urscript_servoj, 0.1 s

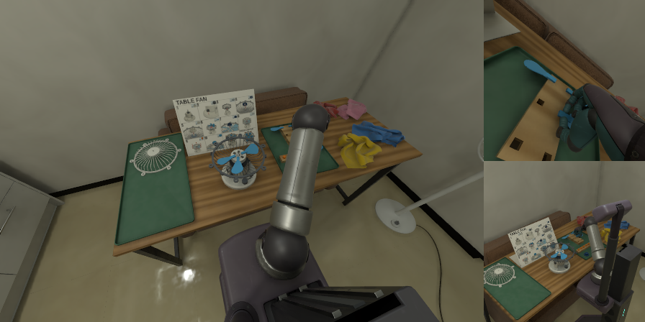R joints 34 62 -19 62 69 42 -84, 627 -406 27, 8 0 -100, 100 -5 8, 1, tips 18 34 106, 18 57 108, 7 44 68, -10 40 60, -21 39 55. Torso joints 628. Base. Camera 14 129 707, 59 -18 -79, -30 -95 0
servoj([0.5957, 1.0855, -0.3251, 1.0752, 1.2126, 0.7276, -1.4678])
rq_move(252)
set_thumb([0.018, 0.034, 0.106])
set_index([0.018, 0.057, 0.108])
set_middle([0.007, 0.044, 0.068])
set_ring([-0.010, 0.040, 0.060])
set_little([-0.021, 0.039, 0.055])
set_torso([0.628])
set_base([0.000, 0.000, 0.0000])

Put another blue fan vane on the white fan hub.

servoj([0.5760, 1.0175, -0.3473, 1.1048, 1.1768, 0.7642, -1.4351])
rq_move(254)
set_thumb([0.018, 0.041, 0.103])
set_index([0.020, 0.050, 0.104])
set_middle([0.007, 0.044, 0.066])
set_ring([-0.010, 0.041, 0.058])
set_little([-0.021, 0.040, 0.053])
